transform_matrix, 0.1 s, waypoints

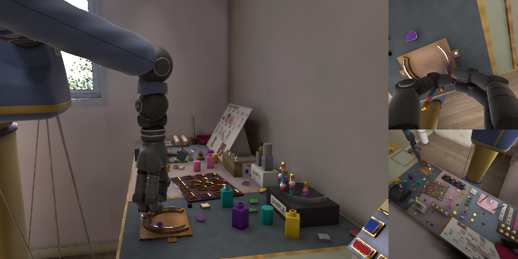R 462 -666 80, 0 0 -100, -49 -87 0, 2, tips 0 -14 158, 15 9 159, -15 13 160. Camera 384 -1392 393, 24 96 -15, 97 -24 -1
matrix: 0.871 -0.492 0.000 0.462 -0.492 -0.871 -0.003 -0.666 0.001 0.002 -1.000 0.080; gripper: 0.002; thumb: 0.000 -0.014 0.158; index: 0.015 0.009 0.159; middle: -0.015 0.013 0.160

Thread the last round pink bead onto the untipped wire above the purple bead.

matrix: 0.871 -0.492 0.000 0.473 -0.492 -0.871 -0.003 -0.664 0.001 0.002 -1.000 0.076; gripper: 0.001; thumb: 0.000 -0.013 0.158; middle: -0.015 0.011 0.159
